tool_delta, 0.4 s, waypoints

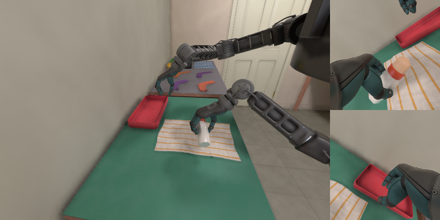R -9 310 752, 0 100 0, -98 0 20, 32, tips 15 24 124, 21 70 125, 4 71 125, -12 71 122. L 143 389 525, -13 99 -2, 99 13 -2, 43, tips 15 -16 124, 20 -75 125, 3 -74 126, -12 -73 121. Camera 487, -2 48 87, 100 4 0

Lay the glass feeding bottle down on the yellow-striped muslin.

R515513541500500500500t500500500i500501500m500499500r500500500 L544500520492473517485t500471493i500515497m501510496r500504499
